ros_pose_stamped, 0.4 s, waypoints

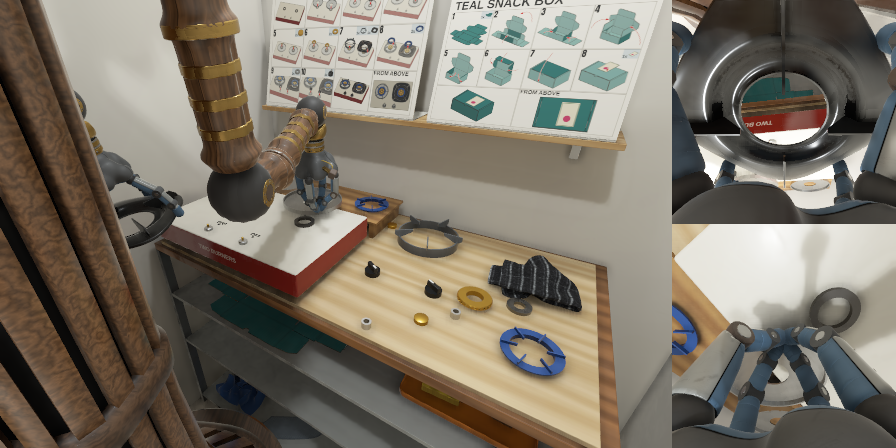R 555 -300 923, 5 -2 -100, 17 99 -1, 0, tips 0 -8 175, 8 2 177, -3 10 176, -9 0 177. L 296 126 982, 14 -10 -98, -17 98 -12, 195, tips 0 126 167, 126 0 167, 0 -127 167, -127 0 167. Base. Camera -374 -473 1362, 88 11 -47, 12 -99 -1
right_pose: {position: {x: 0.5546, y: -0.3002, z: 0.9234}, orientation: {x: 0.085, y: 0.996, z: -0.009, w: 0.024}}
right_gripper: {position: 0.0000}
right_thumb: {thumb_x: 0.0000, thumb_y: -0.0081, thumb_z: 0.1745}
right_index: {index_x: 0.0083, index_y: 0.0015, index_z: 0.1770}
right_middle: {middle_x: -0.0025, middle_y: 0.0104, middle_z: 0.1762}
right_ring: {ring_x: -0.0093, ring_y: 0.0000, ring_z: 0.1766}
left_pose: {position: {x: 0.2959, y: 0.1264, z: 0.9820}, orientation: {x: -0.089, y: 0.992, z: -0.057, w: 0.066}}
left_gripper: {position: 0.1954}
left_thumb: {thumb_x: 0.0000, thumb_y: 0.1263, thumb_z: 0.1671}
left_index: {index_x: 0.1265, index_y: 0.0002, index_z: 0.1674}
left_middle: {middle_x: 0.0000, middle_y: -0.1269, middle_z: 0.1675}
left_ring: {ring_x: -0.1271, ring_y: 0.0002, ring_z: 0.1674}
base: {forward: 0.0000, left: 0.0000, turn_left: 0.000}

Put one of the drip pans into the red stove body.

right_pose: {position: {x: 0.5383, y: -0.2835, z: 0.9208}, orientation: {x: 0.085, y: 0.996, z: -0.007, w: 0.022}}
right_thumb: {thumb_x: 0.0000, thumb_y: 0.0220, thumb_z: 0.1489}
right_index: {index_x: -0.0388, index_y: -0.0002, index_z: 0.1286}
right_middle: {middle_x: 0.0001, middle_y: -0.0352, middle_z: 0.1316}
right_ring: {ring_x: 0.0373, ring_y: -0.0001, ring_z: 0.1300}
left_pose: {position: {x: 0.2960, y: 0.1262, z: 0.9835}, orientation: {x: -0.089, y: 0.992, z: -0.057, w: 0.067}}
left_thumb: {thumb_x: -0.0020, thumb_y: 0.0844, thumb_z: 0.1781}
left_index: {index_x: 0.0584, index_y: -0.0005, index_z: 0.1794}
left_middle: {middle_x: 0.0019, middle_y: -0.0607, middle_z: 0.1796}
left_ring: {ring_x: -0.0671, ring_y: -0.0017, ring_z: 0.1804}
base: {forward: 0.0000, left: 0.0001, turn_left: 0.000}
